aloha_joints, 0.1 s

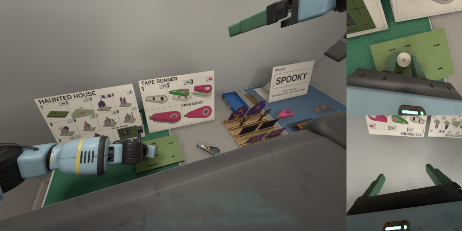R joints 31 114 19 137 -82 50 40, 364 -280 551, 83 25 -50, -34 94 -8, 110. L joints 78 23 -108 110 30 -64 -102, 399 15 41, 44 -24 -86, -47 -89 1, 35. Torso joints 510. Base. Camera 96 -21 624, 62 -18 -76, -28 -96 0
[1.359, 0.405, -1.881, 1.925, 0.532, -1.117, -1.777, 0.32, 0.536, 1.985, 0.336, 2.400, -1.440, 0.873, 0.698, 1.00, 0.510, 0.000, 0.000, 0.000]

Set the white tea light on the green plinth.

[1.351, 0.402, -1.885, 1.914, 0.523, -1.110, -1.776, 0.00, 0.536, 1.985, 0.336, 2.400, -1.440, 0.873, 0.698, 1.00, 0.510, 0.000, 0.000, 0.000]
